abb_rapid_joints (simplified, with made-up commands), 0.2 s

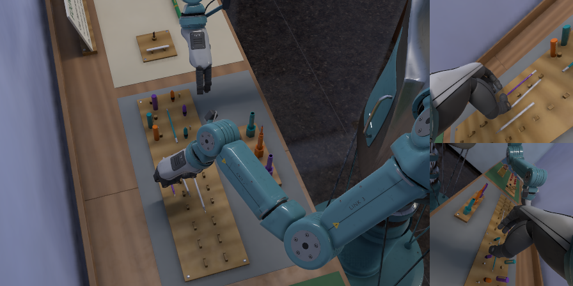R joints 74 2 -54 36 86 -88 -85, 545 -28 146, 0 0 -100, -37 93 0, 45, tips 15 17 124, 21 77 125, 4 77 125. L joints 36 27 -40 94 13 -82 68, 536 213 48, -3 -14 -99, -88 -47 9, 6, tips 18 -32 106, 18 -63 108, 6 -44 74. Torso joints 356. Base. Camera 285 791 1097, 15 -55 -82, -96 -27 0
T_ROB_R: MoveAbsJ [73.8,1.7,-54.1,36.2,86.3,-88.0,-85.1], v10, fine, tool0;
T_ROB_R: g_MoveTo 45.3;
T_ROB_R: Set_thumb [14.7,16.6,124.4];
T_ROB_R: Set_index [21.1,76.9,125.4];
T_ROB_R: Set_middle [4.0,76.9,125.3];
T_ROB_L: MoveAbsJ [35.6,27.1,-40.4,93.7,12.8,-82.0,67.8], v10, fine, tool0;
T_ROB_L: g_MoveTo 6.0;
T_ROB_L: Set_thumb [17.5,-32.1,106.2];
T_ROB_L: Set_index [17.9,-62.5,107.8];
T_ROB_L: Set_middle [6.4,-43.8,74.3];
Set_torso [356.2];
Set_base [0.0,0.0,0.0];

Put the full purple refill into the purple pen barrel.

T_ROB_R: MoveAbsJ [73.7,1.8,-54.1,36.4,86.3,-88.0,-85.0], v10, fine, tool0;
T_ROB_R: Set_thumb [14.8,16.7,124.4];
T_ROB_R: Set_index [20.8,77.2,125.1];
T_ROB_R: Set_middle [4.1,76.6,125.3];
T_ROB_L: MoveAbsJ [37.4,23.4,-43.9,87.5,3.8,-84.5,71.3], v150, fine, tool0;
T_ROB_L: g_MoveTo 6.1;
T_ROB_L: Set_thumb [17.6,-32.1,106.2];
T_ROB_L: Set_index [17.9,-62.4,107.7];
T_ROB_L: Set_middle [6.4,-43.8,74.5];
